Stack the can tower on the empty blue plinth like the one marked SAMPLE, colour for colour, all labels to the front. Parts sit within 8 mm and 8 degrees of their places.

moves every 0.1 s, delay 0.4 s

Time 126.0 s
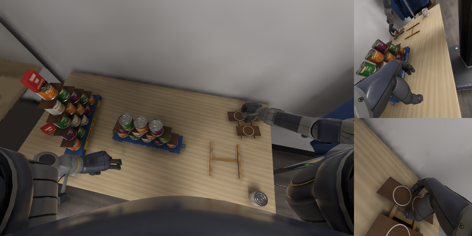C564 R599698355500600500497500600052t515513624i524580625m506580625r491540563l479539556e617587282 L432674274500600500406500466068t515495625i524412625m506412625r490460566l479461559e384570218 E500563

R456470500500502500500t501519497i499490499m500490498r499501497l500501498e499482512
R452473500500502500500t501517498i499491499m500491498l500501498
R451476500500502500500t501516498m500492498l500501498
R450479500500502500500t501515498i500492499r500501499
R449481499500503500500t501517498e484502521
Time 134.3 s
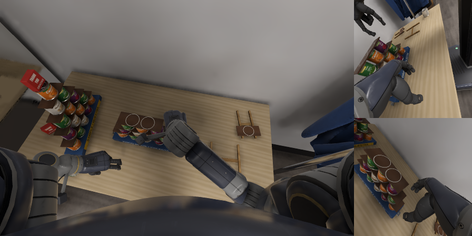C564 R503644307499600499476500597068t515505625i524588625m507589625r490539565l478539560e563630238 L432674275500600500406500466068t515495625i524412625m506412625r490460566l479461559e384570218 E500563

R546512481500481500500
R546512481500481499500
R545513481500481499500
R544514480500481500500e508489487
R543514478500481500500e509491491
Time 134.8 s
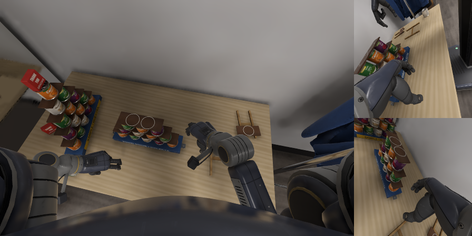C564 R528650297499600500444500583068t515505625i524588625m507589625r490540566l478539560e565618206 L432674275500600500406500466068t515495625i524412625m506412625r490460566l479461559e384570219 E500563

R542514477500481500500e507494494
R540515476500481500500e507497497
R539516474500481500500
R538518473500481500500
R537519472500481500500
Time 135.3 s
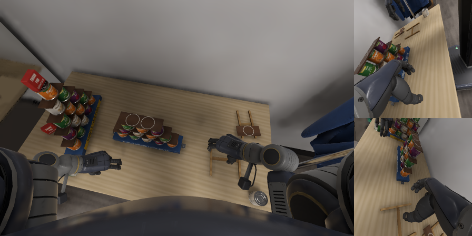C564 R551658286500600500419500558068t515505625i524588625m507589625r490540566l478539560e569612199 L432674275500600500406500466068t515495625i524412625m506412625r490460566l479461559e384570219 E500563

R536519471500481499500
R535519470500481499500
R534521468500481500500
R533521467500482500500
R532521467500487499500
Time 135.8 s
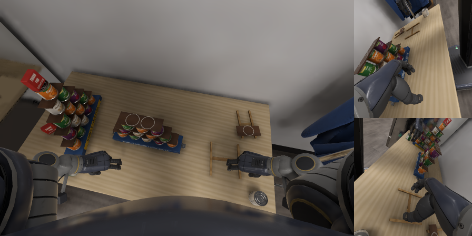C564 R572667272499600500403499526068t515505625i524588625m507589625r490540566l478539560e575610198 L432674275500600500406500466068t515495625i524412625m506412625r490460566l479461559e384570219 E500563

R529520470500491499500
R522516476
R515510483500498500500
R508505491
hold
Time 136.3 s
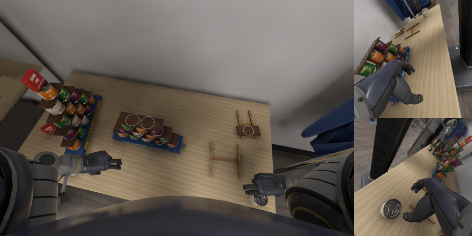C564 R590678255499600500400500498068t515505625i524588625m507589625r490540566l478539560e583605197 L432674275500600500406500466068t515495625i524412625m506412625r490460566l479461559e384570219 E500563

hold
hold
hold
hold
R500501501
hold
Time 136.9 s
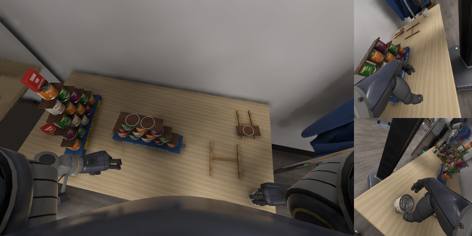C564 R594681251500600500400500497068t515505625i524588625m507589625r490540566l478539560e584604196 L432674275500600500406500466068t515495625i524412625m506412625r490460566l479461559e384570219 E500563

R500500501
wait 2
R500508500
R500516500
R500519500
R501518499500501499500
R500514499
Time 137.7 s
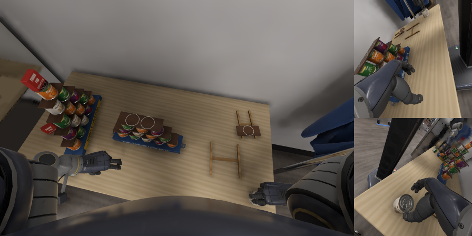C564 R594682251500600500400500497068t515505625i524588625m507589625r490540566l478539560e584605197 L432674275500600500406500466068t515495625i524412625m506412625r490460566l479461559e384570219 E500563

R500509500
R500505500
hold
hold
hold
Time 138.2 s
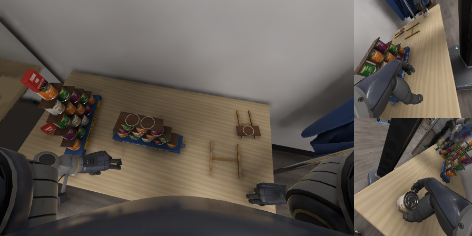C564 R594691251500600500400500497068t515505625i524588625m507589625r490540566l478539560e584607199 L432674275500600500406500466068t515495625i524412625m506412625r490460566l479461559e384570219 E500563

Rt500508500i500492500m500492500
R501501500t500511500i500488500m500488500
Rt500511500i500488500m500488500
R500501500t500498500i500488500m500488500
Rt500507499i499497499m500497499r500500499l501500499
R500499500t501523497i499493499m499493498r500500497l501500497
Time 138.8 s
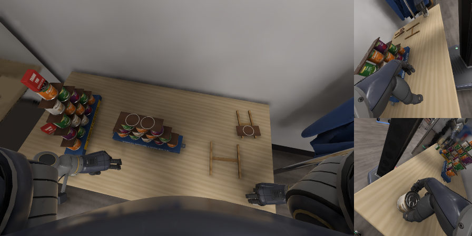C564 R594692251500600500400500497057t515510625i524582626m507582625r490540566l478539560e584608199 L432674275500600500406500466068t515495625i524412625m506412625r490460566l479461559e384570219 E500563

R500491501t503539492i498490498m499490496
R497481503i499486498m499487496r500500497
R487473512500502500500t503536490i498481496m500481494r500500497l501500497
R477468521500504500500t502535491i498480496m500480494
R471466528500508501500r500500497
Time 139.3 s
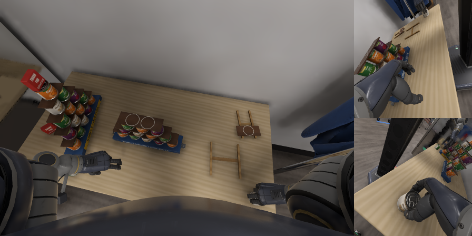C564 R594690251500600500400500497050t515513625i524578626m506579626r490540564l479539558e584607199 L432674275500600500406500466068t515495625i524412625m506412625r490460566l479461559e384570219 E500563

R468468532500512501500r500500497l500500498
R466469533500515500500
R466469532500517500500r499501498l500500498
R465470531500517501500
R464471531500517501500
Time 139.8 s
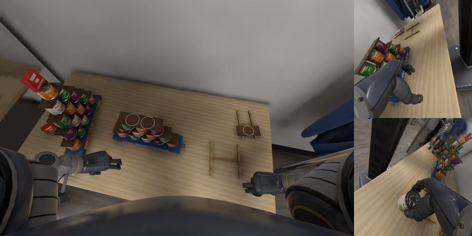C564 R581674263500600500400500509049t515514625i524578626m506579625r491540560l479539554e579608197 L432674275500600500406500466068t515495625i524412625m506412625r490460566l479461559e384570219 E500563

R462472530500517500500r500501499l500501499
R460473528500518500500
R458474526500518501500
R457476525500517501500r500501499l500501499
R455477524500517501500
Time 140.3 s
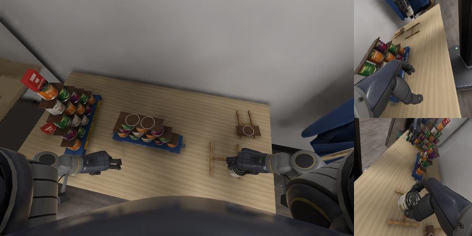C564 R561658280501600500408501540049t515514625i524578626m506579625r490541558l479540552e571612199 L432674275500600500406500466068t515495625i524412625m506412625r490460566l479461559e384570219 E500563

R454478523500518501500
R453479521500518500500r499501499
R452480520501517500500
R452481519501517501500
R451482518500518501500
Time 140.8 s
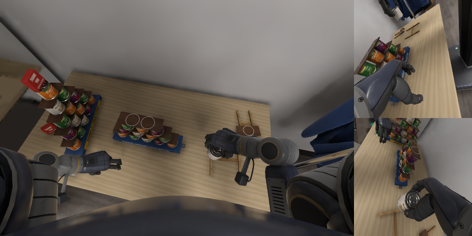C564 R536645293500600499426501567049t515514625i524578626m506579625r490542556l478541551e570618207 L432674275500600500406500466068t515495625i524412625m506412625r490460566l479461559e384570219 E500563

R451482518500518500500
R451481518500518500500
R451481519500517501500
R451481519501517501500
R450482518501518501500
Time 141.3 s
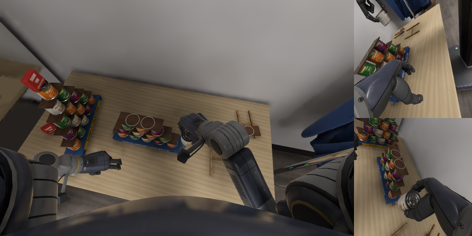C564 R509635303501600500451501587049t515514625i524578626m506579625r489543556l478541551e565630236 L432674275500600500406500466068t515495625i524412625m506412625r490460566l479461559e384570219 E500563

R450483518500517501500
R450485518500516501500
R450489518500515501500
R453498517500511501500
R459507515500507501500
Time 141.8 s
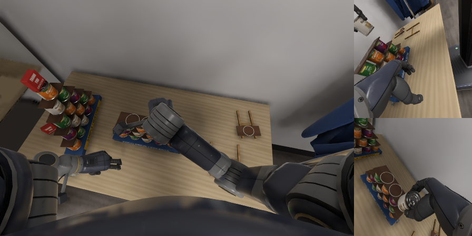C564 R481626313501600500482500598049t515514625i524578626m506579625r489543556l478541551e543626269 L432674275500600500406500466068t515495625i524412625m506412625r490460566l479461559e384570218 E500563

R474515509501504501500
R488517504
R498512501
hold
hold
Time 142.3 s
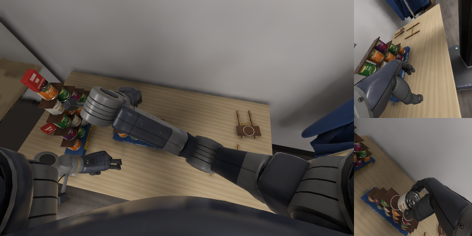C564 R458627321501600500501500600049t515514625i524578626m506579625r489543556l478541551e525615278 L433674274500600500406500466068t515495625i524412625m506412625r490460566l479461559e384570218 E500563

hold
hold
hold
R501498498
R502498498
R502498498
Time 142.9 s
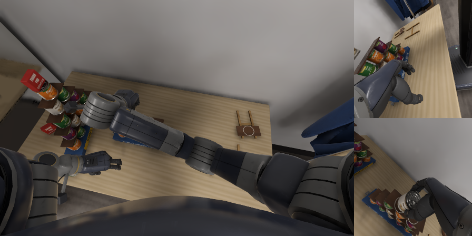C564 R457630321500600500501500600049t515514625i524578626m506579625r489543556l478541551e525616277 L432674274500600500406500466068t515495625i524412625m506412625r490460566l479461559e384570218 E500563

hold
hold
R501503499
R501508499
R501510499
R501510499
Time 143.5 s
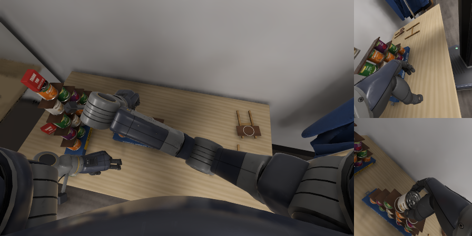C564 R457630321500600500501500600049t515514625i524578626m506579625r489543556l478541551e525616277 L432674274500600500406500466068t515495625i524412625m506412625r490460566l479461559e384570218 E500563

R501508499
R501504499
R501501499
hold
hold
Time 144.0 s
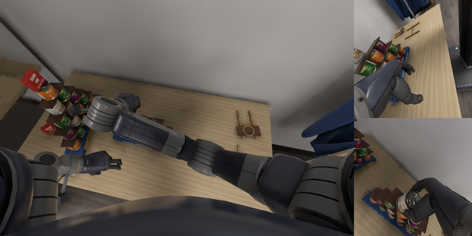C564 R457635321500600500501500600049t515514625i524578626m506579625r489543556l478541551e527617276 L432674274500600500406500466068t515495625i524412625m506412625r490460566l479461559e384570218 E500563

hold
R501502499t501519497i499490499m500490498 L501491507500492500500
R501505499t501500500i500499500m500499500 L501482515500484500500
Rt500498500i500502500m500501500 L499479517500481500500
R502501498t500498500i500503500m500503500 L499480517500481500500e495479505
Rt500497500i500504500m500504500 L498480517500481500500
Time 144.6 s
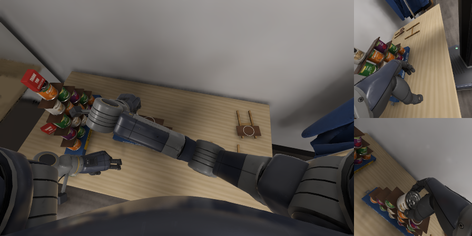C564 R457636321500600500501500600049t515514625i524578626m506579625r489543556l478541551e527618276 L432674275500600500406500465068t515495625i524412625m506412625r490460566l479461559e384569218 E500563

R501499499t500493500i500507500m500508500r500499502l500499502 L497481516500482500500
R501491499t500493500i500509500m500509500r501497503l501497503 L495482516500482500500
R502482499t500496500i500505500m500505500r500498506l501498505 L494483514500482501500e496475517
R505479499500500500500r500499504 L496487510501485501500e498481513
R508479500r500500503 L499490507501489499500e500493498
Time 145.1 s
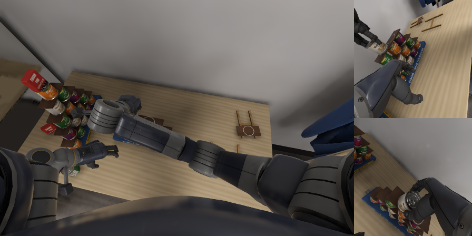C564 R457637321500600500501500600057t515510625i524582626m506582626r489543556l478541551e527618275 L431663285500600500424500434068t515495625i524412625m506412625r490460566l479461559e382558222 E500563

R509479500t500501500r500500502l500500502 L499491506500491499500e504508482
R510480499r500500502 L497491506500490500500e506514473
R523485500r500500502l500500502 L495490508500487501500e506513479
R540490502r500500502l501500502 L493487510500484500500e504504489
R550500502r500500502 L491486511500482500500e501494498
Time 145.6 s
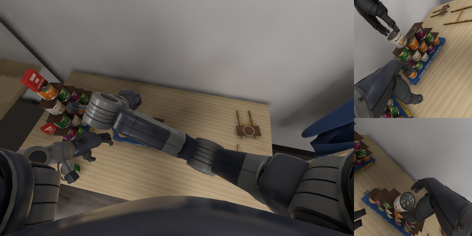C564 R459628321500600500501500600069t515504625i524588626m506589626r490540562l479539556e526616277 L428656291501600500444500417068t515495625i524412625m506412625r490460566l479461559e381551224 E500563

R552511502r500500502 L491486511500481500500e500492502
R551519502 L490487510500481500500e500494500
R549521502 L488487509500481500500e501497500
R548523501500499499500 L487488507500481500500e501498500
R548524501 L487488506501481500500e501498499
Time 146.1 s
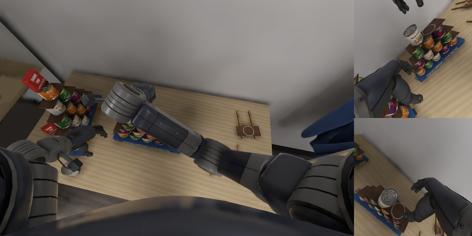C564 R477624323500600500501500600068t515505625i524588626m506589626r490540565l479539559e538623274 L424650296500600500469500405068t515495625i524412625m506412625r490460566l479461559e383552218 E500563

R548525502 L487489505500481500500e501501499
R548525502500500500500 L487490504500481500500e501502501
R548525502 L487492503500481500500e500503500
R548525502 L487492502500481501500e499504499
R548525502 L487493501500481501500e499505503
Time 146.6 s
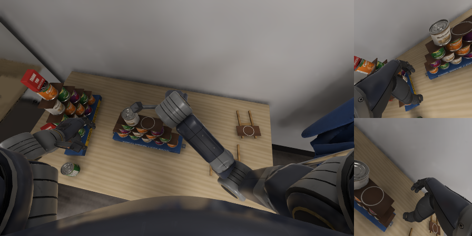C564 R504637325500600500500500600068t515505625i524588626m506589626r490540566l479539559e556630256 L416643301500600500505500400068t515495625i524412625m506412625r490460566l479461559e383550217 E500563

R548524502 L487493500500481500500e498498508
R548524502501499500500 L487494498500481500500e497491513
R548525502 L486495497500482500500e498491512
R549525502 L487496497500482500500e498497509
R548525502500500500500 L487497496500481500500e497495511
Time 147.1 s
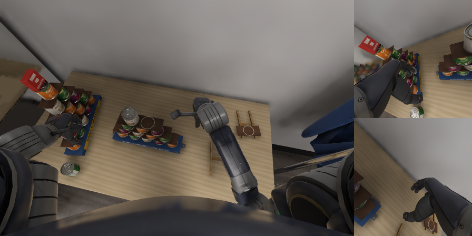C564 R529650327500600499499501600068t515505625i524588626m506589626r490540566l479539559e562630235 L408639303500600500540500408068t515495625i524412625m506412625r490460566l479461559e383551219 E500563

R548525501 L487498494500481501500e497497511
R548525502 L487499493500481501500e498504506
R548524502 L489500493500482500500
R548524502 L488501492500482500500
R548524502500499499500 L488502491500481500500
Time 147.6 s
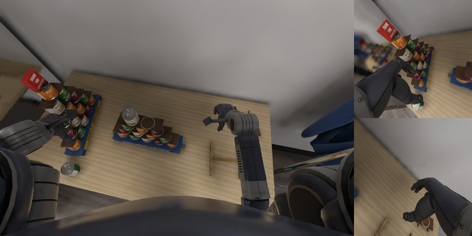C564 R555664329500600500498500600068t515505625i524588626m506589626r490540566l479539559e559628227 L401637301501600500569500428068t515495625i524412625m506412625r490460566l479461559e381548224 E500563

R548524502 L489503491499481500500
R546523502 L490504491499482500500e498511505
R543522501e499502515 L490505490500482501500e499511505
R535518501e501502525 L491506489500481501500e500513503
R530517501 L491507488500481500500e500515501
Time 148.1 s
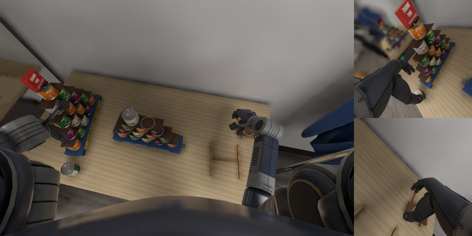C564 R581678331500600499498501600068t515505625i524588626m506589626r490540566l479539559e555630236 L394638297500600501590500457068t515495625i524412625m506412625r490460566l479461559e381554224 E500563

R521509499 L492508489500481500500e500515502
R505502500 L492509489500481500500e501516503
L492510488500482500500e502516502
L493511488500482500500e502516502
L494513488500481500500
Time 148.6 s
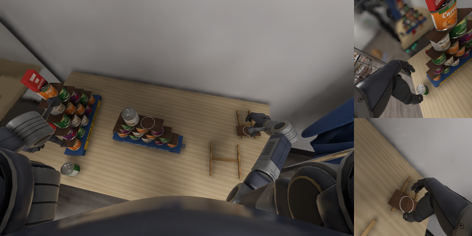C564 R600688333500600500498500600068t515505625i524588626m506589626r490540566l479539559e555631248 L388642291500600500600500491068t515495625i524412625m506412625r490460566l479461559e380561225 E500563

L495514489500481500500
L495515489499482500500
R501500499 L495516490499482500500
L496517490500481501500e504518504
L496518491500481501500e504517504
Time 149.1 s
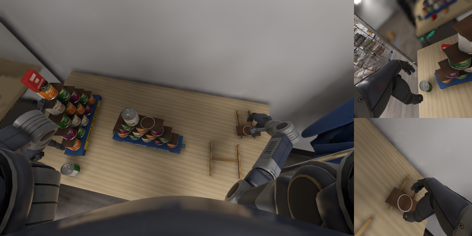C564 R600688333500600500498500600068t515505625i524588626m506589626r490540566l479539559e555631248 L384648285500600501596499527068t515495625i524412625m506412625r490460566l479461559e382571226 E500563

L496520491500482500500
L497521492500482500500
L497522492500481500500
L497523494500481500500
L496525495500481500500e508519507
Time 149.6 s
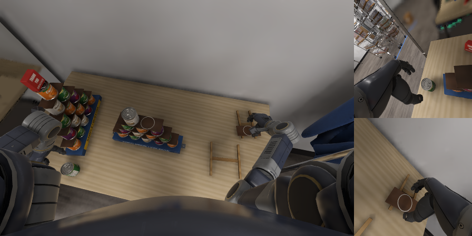C564 R600688333501600500498500600068t515505625i524588626m506589626r490540566l479539559e555631248 L381658280500600500581500559068t515495625i524412625m506412625r490460566l479461559e384581227 E500563

L496526496500482500500e508518509
L496527497500482500500e509519510
L496529498500482500500e510519511
L498520499500487500500e507513509
L500508499
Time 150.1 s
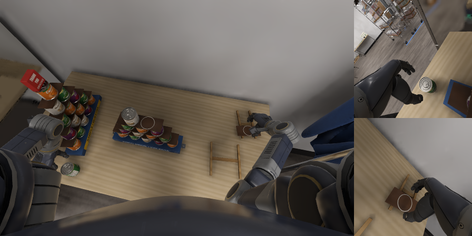C564 R600688333500600500498500600068t515505625i524588626m506589626r490540566l479539559e555631248 L379671277500600500555500584068t515495625i524412625m506412625r490460566l479461559e389592230 E500563

L500500499501499501500
hold
L501499499
L501505499
L500513500
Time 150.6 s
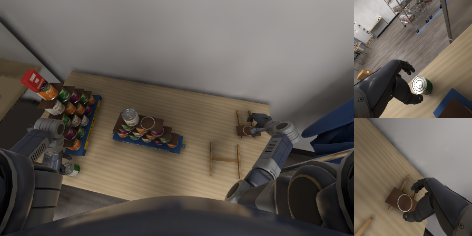C564 R600688333501600500498500600068t515505625i524588626m506589626r490540566l479539559e555631248 L378681277501600500535500594068t515495625i524412625m506412625r490460566l479461559e392598233 E500563

L500517500
L500517499
L501514499
L501510499
L501506499
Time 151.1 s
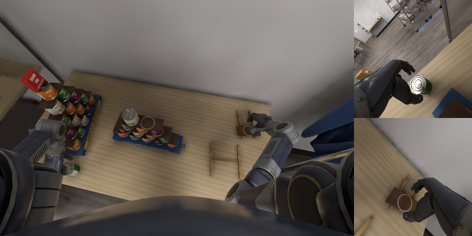C564 R600688333501600500498500600068t515505625i524588626m506589626r490540566l479539559e555631248 L378685277500600500535500594068t515495625i524412625m506412625r490460566l479461559e393600235 E500563

hold
hold
L500500499t500499500i500502500m500502500
L500501499t500490500i500510500m500510500
Lt500489500i500512500m500512500
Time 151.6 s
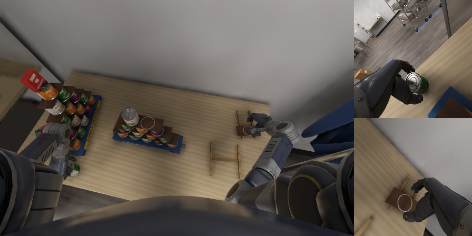C564 R600688333501600500498500600068t515505625i524588626m506589626r490540566l479539559e555631248 L378691277500600500535500594068t515495625i524412625m506412625r490460566l479461559e395602236 E500563

Lt500489500i500512500m500512500
Lt500501500i500504500m500505500
L501498499t501488498i499504499m500505498r500500499l500500499
L501490500t502473495i498509498m500510496r500500497l500500497e495494499
L501479500500501500500t503463491i498514497m500514495l501500497
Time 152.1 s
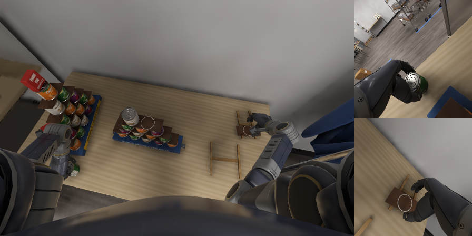C564 R600688333501600500498500600068t515505625i524588626m506589626r490540566l479539559e555631248 L378692277500600500535500594052t515488625i524421626m506421626r490460566l479461559e395603236 E500563

L504468503500505500500t502466492i499515497r500500497
L507460506500510500500t502465491i499519497m500519495r500500497l501499497
L509461508500514500500e489482497
L511467510500517500500r500500497e489481500
L511472510500519500500m499518495r500499497l500500498e490483502
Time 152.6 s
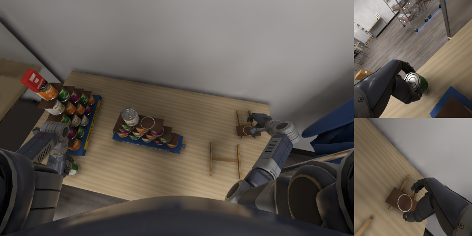C564 R600688333501600500498500600068t515505625i524588626m506589626r490540566l479539559e555631248 L379684277500600500538500592050t516486624i524422625m506421625r490460563l479461557e392599234 E500563

L510476509500520500500e491484502
L510478509500519500500e492485503
L511478510500519500500t503464491r500499498l500499498e492485504
L511478510500519500500e492484505
L512478510500519500500e493484505
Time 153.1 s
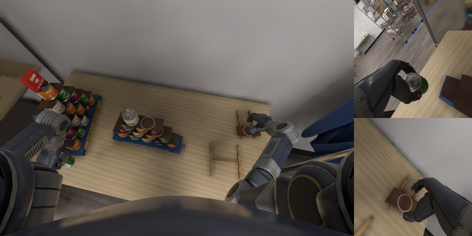C564 R600688333501600500498501600068t515505625i524588626m506589626r490540566l479539559e555631248 L383666283500600500566500575049t515487624i525423625m506422625r490459558l479460553e387589233 E500563

L513479510500519500500r499499499l500499499e494485505
L515480510500519500500e494485506
L516481509500519500500e494485506
L516481509500519500500e494485505
L517482508500519500500e495485507
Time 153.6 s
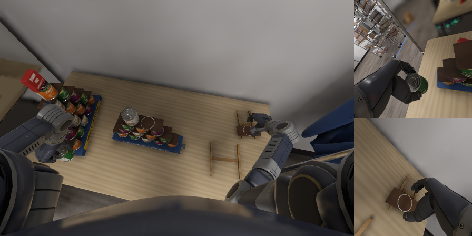C564 R600688333501600500498500600068t515505625i524588626m506589626r490540566l479539559e555631248 L389655289500600500588500547049t515487624i525423625m506422625r490458556l478459551e383581235 E500563

L518482508500519500500e495485507
L519483508500519500500e496487507
L520484508501519500500e497487508
L520484507501519500500e498486509
L520484506500519500500e498486509
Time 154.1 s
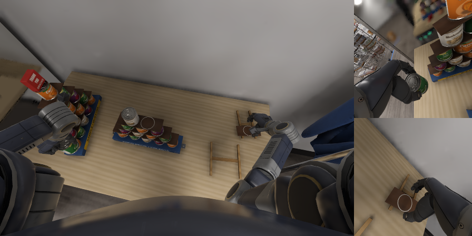C564 R600688333501600500498500600068t515505625i524588626m506589626r490540566l479539559e555631248 L398645294500600500599500512049t515487624i525423625m506422625r490458556l478458551e380573239 E500563

L521485506500519499500e499486509
L522486507500519500500
L522486507500519500500
L522487506500519500500
L522487505500519500500
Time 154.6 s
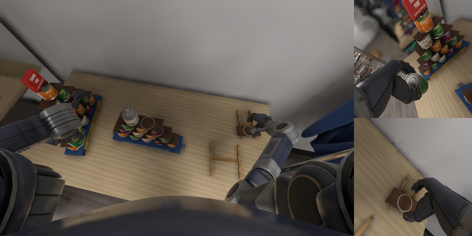C564 R600688333501600500498500600068t515505625i524588626m506589626r490540566l479539559e555631248 L409637299500600500597500476049t515487624i525423625m506422625r490458556l478458551e378565244 E500563

L523487505500519500500e499487510
L523487505500519500500e499486510
L523488505500519499500e501487509
L523489505500519499500e501488507
L523488505501520500500e501488507
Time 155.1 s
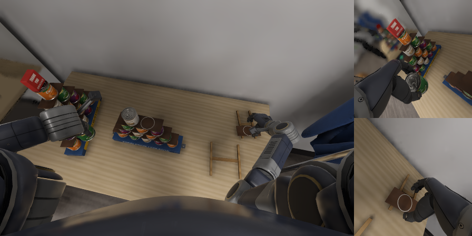C564 R600688333501600500498500600068t515505625i524588626m506589626r490540566l479539559e555631248 L421630303499600500582500443049t515487624i525423625m506422625r490458556l478458551e378560250 E500563

L524488505501519500500e502489510
L524489505500519500500e501488510
L524489505500519500500e501488508
L523488504500519500500e501487506
L523489504500519499500e503488505
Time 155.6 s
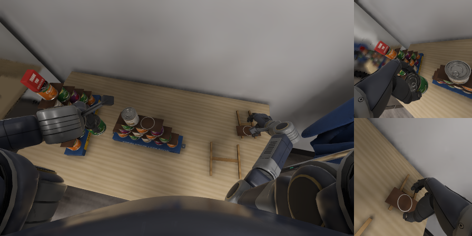C564 R600688333501600500498500600068t515505625i524588626m506589626r490540566l479539559e555631248 L433624307499600500556500417049t515487624i525423625m506422625r490458556l478458551e379553255 E500563

L524489505500519499500e502486507
L524490505500519500500e504489510
L524490505501519500500e504489509
L524490505501519499500e505488508
L524491505500519500500
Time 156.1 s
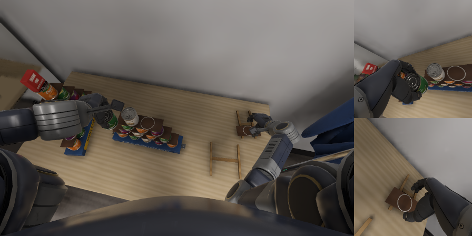C564 R600688333500600500498500600068t515505625i524588626m506589626r490540566l479539559e555631248 L446619310500600500523500403049t515487624i525423625m506422625r490458556l478458551e380546259 E500563

L526492505500519500500
L529493506500519499500e507503518
L534499508500517499500e509517529
L535506508500514500500e514520538
L525513505500509500500e512518529
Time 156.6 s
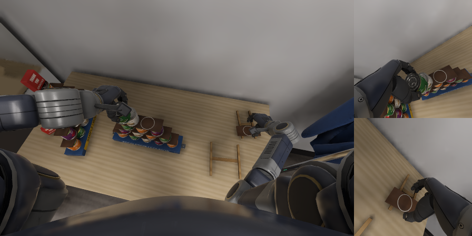C564 R600688333500600500498500600068t515505625i524588626m506589626r490540566l479539559e555631248 L459614314499600500486500401049t515487624i525423625m506422625r490458556l478458551e383541266 E500563

L513516502500504500500e506515516
L505510499
hold
hold
hold
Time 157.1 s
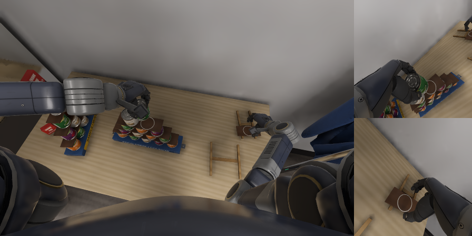C564 R600688332500600499498501600068t515505625i524588626m506589626r490540566l479539559e555631247 L473619318500600499465499406049t515487624i525423625m506422625r490458556l478458551e387549280 E500563

R500505500 L500509499t504464490i497518496r500499500
R500511500 L501519500
R500514499501500501500 L501523500
R500514499 L500522499501500500500
R501513499 L500521498e502517501
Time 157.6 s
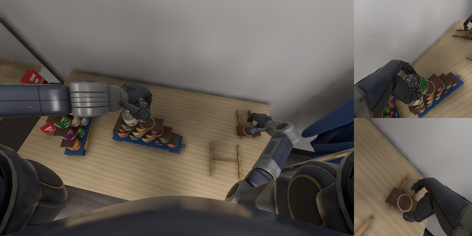C564 R600689333500600500498501600068t515505625i524588626m506589626r490540566l479539559e555631248 L473621318500600500465499406049t515487624i524423625m506422625r490458556l478458551e388551282 E500563

R500511499 L500519499
R500509499 L500514499
R500506499 L500509499
hold
hold
